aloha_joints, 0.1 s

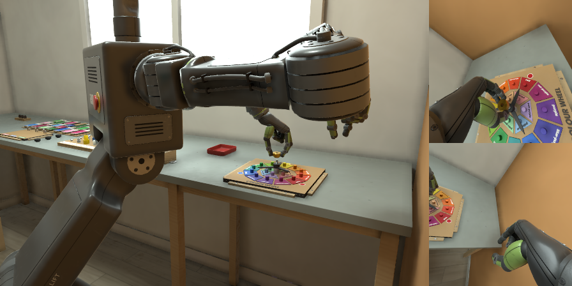R joints 98 80 -83 128 72 -76 50, 427 -310 221, 1 0 -100, 100 0 1, 13, tips 15 27 124, 15 67 125, 7 44 74, -10 40 66, -22 39 60. L joints 71 26 -78 102 50 -69 43, 505 -1 88, -1 0 -100, -84 54 1, 21, tips 16 -27 124, 24 -64 126, 6 -64 125, -10 -43 56, -22 -42 51. Torso joints 388. Base. Camera -198 -805 372, 48 84 -23, 87 -50 0
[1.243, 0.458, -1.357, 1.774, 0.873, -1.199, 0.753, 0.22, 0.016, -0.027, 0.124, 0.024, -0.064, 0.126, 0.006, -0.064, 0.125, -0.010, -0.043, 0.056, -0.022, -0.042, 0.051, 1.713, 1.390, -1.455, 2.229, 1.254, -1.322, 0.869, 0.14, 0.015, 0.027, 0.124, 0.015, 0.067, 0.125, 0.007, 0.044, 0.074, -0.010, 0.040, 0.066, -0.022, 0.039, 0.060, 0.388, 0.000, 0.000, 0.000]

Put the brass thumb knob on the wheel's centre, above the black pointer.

[1.237, 0.465, -1.353, 1.774, 0.878, -1.188, 0.750, 0.07, 0.017, -0.037, 0.122, 0.023, -0.059, 0.124, 0.006, -0.060, 0.124, -0.010, -0.043, 0.056, -0.021, -0.042, 0.051, 1.713, 1.389, -1.455, 2.229, 1.254, -1.322, 0.869, 0.13, 0.015, 0.027, 0.124, 0.015, 0.066, 0.125, 0.007, 0.044, 0.074, -0.010, 0.040, 0.066, -0.021, 0.038, 0.059, 0.388, 0.000, 0.000, 0.000]
